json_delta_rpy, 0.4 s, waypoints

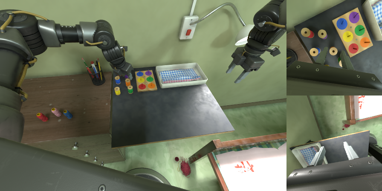R 652 -307 162, 0 0 -100, -93 -36 0, 60. L 618 230 77, 32 -11 -94, -32 -95 0, 42. Base. Camera 123 17 563, 60 14 -78, 23 -97 0

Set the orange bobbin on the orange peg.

{"right": {"position": {"x": 0.3, "y": 0.3, "z": -0.1}}, "left": {"position": {"x": 0.3, "y": 0.5, "z": -44.1}, "rotation": {"roll": 0.2, "pitch": -0.3, "yaw": 0.4}, "grip": 0.01}, "base": {"forward": 0.1, "left": 0.0, "turn_left": 0.0}}
